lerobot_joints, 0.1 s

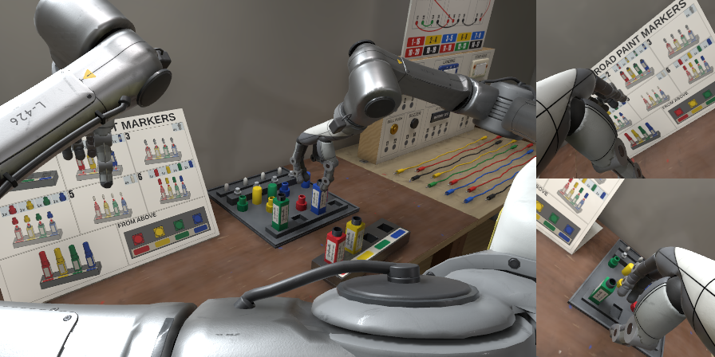R joints 62 60 -44 119 -122 90 -119, 567 -168 162, -1 -1 -100, 100 6 -1, 39, tips 14 23 134, 26 78 135, 7 78 135, -11 43 71. L joints 64 61 -39 123 61 -98 65, 635 228 274, 0 0 -100, -100 0 0, 104, tips 9 10 133, 25 -112 135, 7 -113 135, -11 -113 131. Torso joints 691. Base. Camera 41 371 530, 70 -56 -44, -61 -79 3
{"right_j1.pos": 62.5, "right_j2.pos": 60.0, "right_j3.pos": -43.9, "right_j4.pos": 119.1, "right_j5.pos": -122.3, "right_j6.pos": 89.6, "right_j7.pos": -118.9, "right_grip.pos": 38, "right_thumb_x.pos": 14.0, "right_thumb_y.pos": 23.0, "right_thumb_z.pos": 134.0, "right_index_x.pos": 25.7, "right_index_y.pos": 78.4, "right_index_z.pos": 135.2, "right_middle_x.pos": 7.1, "right_middle_y.pos": 78.2, "right_middle_z.pos": 135.1, "right_ring_x.pos": -10.6, "right_ring_y.pos": 43.4, "right_ring_z.pos": 70.7, "left_j1.pos": 64.2, "left_j2.pos": 60.6, "left_j3.pos": -38.7, "left_j4.pos": 123.3, "left_j5.pos": 61.1, "left_j6.pos": -97.7, "left_j7.pos": 65.4, "left_grip.pos": 100, "left_thumb_x.pos": 8.8, "left_thumb_y.pos": 9.9, "left_thumb_z.pos": 133.1, "left_index_x.pos": 24.9, "left_index_y.pos": -112.5, "left_index_z.pos": 134.8, "left_middle_x.pos": 6.5, "left_middle_y.pos": -112.6, "left_middle_z.pos": 135.3, "left_ring_x.pos": -11.4, "left_ring_y.pos": -113.3, "left_ring_z.pos": 131.3, "t1.pos": 690.7, "forward.pos": 0.0, "left.pos": 0.0, "turn_left.pos": 0.0}

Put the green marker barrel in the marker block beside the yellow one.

{"right_j1.pos": 63.5, "right_j2.pos": 54.8, "right_j3.pos": -45.3, "right_j4.pos": 110.8, "right_j5.pos": -126.1, "right_j6.pos": 88.6, "right_j7.pos": -121.0, "right_grip.pos": 38, "right_thumb_x.pos": 13.6, "right_thumb_y.pos": 23.4, "right_thumb_z.pos": 134.0, "right_index_x.pos": 25.7, "right_index_y.pos": 78.4, "right_index_z.pos": 135.2, "right_middle_x.pos": 7.1, "right_middle_y.pos": 78.2, "right_middle_z.pos": 135.0, "right_ring_x.pos": -10.6, "right_ring_y.pos": 43.3, "right_ring_z.pos": 70.7, "left_j1.pos": 64.2, "left_j2.pos": 60.7, "left_j3.pos": -38.6, "left_j4.pos": 123.4, "left_j5.pos": 61.1, "left_j6.pos": -97.7, "left_j7.pos": 65.5, "left_grip.pos": 100, "left_thumb_x.pos": 8.8, "left_thumb_y.pos": 9.9, "left_thumb_z.pos": 133.1, "left_index_x.pos": 24.9, "left_index_y.pos": -112.5, "left_index_z.pos": 134.8, "left_middle_x.pos": 6.5, "left_middle_y.pos": -112.6, "left_middle_z.pos": 135.3, "left_ring_x.pos": -11.4, "left_ring_y.pos": -113.3, "left_ring_z.pos": 131.3, "t1.pos": 691.1, "forward.pos": 0.0, "left.pos": 0.1, "turn_left.pos": 0.0}
